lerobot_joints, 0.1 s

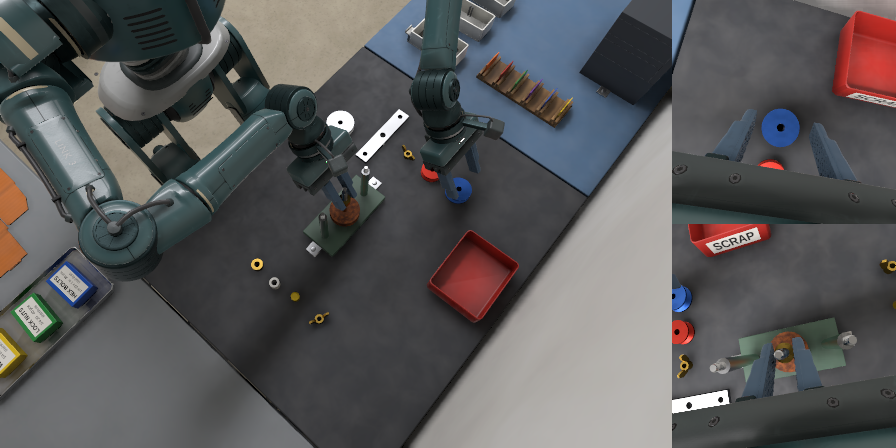R joints 83 18 -98 110 -130 85 97, 455 -10 90, 50 0 -87, -1 -100 0, 21. L joints 98 32 -123 91 -117 47 76, 593 173 56, 51 -1 -86, 0 -100 1, 61. Torso joints 429. Base. Camera 677 -271 864, -24 26 -94, 76 65 -2
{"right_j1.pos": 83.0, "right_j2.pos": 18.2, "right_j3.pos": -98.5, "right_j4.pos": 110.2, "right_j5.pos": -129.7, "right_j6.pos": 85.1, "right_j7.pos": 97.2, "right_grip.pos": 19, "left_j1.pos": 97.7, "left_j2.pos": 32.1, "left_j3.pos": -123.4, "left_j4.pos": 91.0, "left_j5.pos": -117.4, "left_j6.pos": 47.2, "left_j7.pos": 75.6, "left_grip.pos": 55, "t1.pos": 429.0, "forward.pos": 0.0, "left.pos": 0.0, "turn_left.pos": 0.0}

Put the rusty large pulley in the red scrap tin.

{"right_j1.pos": 87.7, "right_j2.pos": 19.1, "right_j3.pos": -94.2, "right_j4.pos": 112.3, "right_j5.pos": -123.5, "right_j6.pos": 88.7, "right_j7.pos": 95.5, "right_grip.pos": 10, "left_j1.pos": 104.8, "left_j2.pos": 33.0, "left_j3.pos": -122.2, "left_j4.pos": 95.5, "left_j5.pos": -111.1, "left_j6.pos": 51.9, "left_j7.pos": 73.6, "left_grip.pos": 55, "t1.pos": 428.6, "forward.pos": -0.1, "left.pos": 0.1, "turn_left.pos": 0.0}
